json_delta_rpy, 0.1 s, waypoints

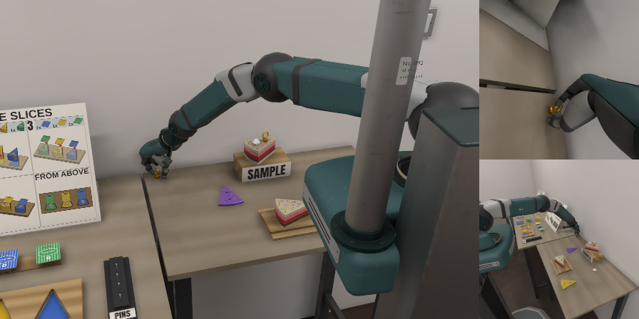R 662 453 15, 19 -12 -97, 60 80 3, 12, tips 15 27 124, 15 66 125, 7 43 69. Base. Camera -562 445 785, 84 -16 -51, -17 -98 2

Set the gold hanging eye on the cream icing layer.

{"arm": {"position": {"x": -3.6, "y": 2.7, "z": 0.0}, "rotation": {"roll": 0.4, "pitch": -0.1, "yaw": 0.1}, "grip": 0.14, "thumb": {"thumb_x": 1.3, "thumb_y": -2.3, "thumb_z": 0.4}, "index": {"index_x": -0.2, "index_y": -1.0, "index_z": 1.1}, "middle": {"middle_x": -0.7, "middle_y": -0.4, "middle_z": 3.1}}}
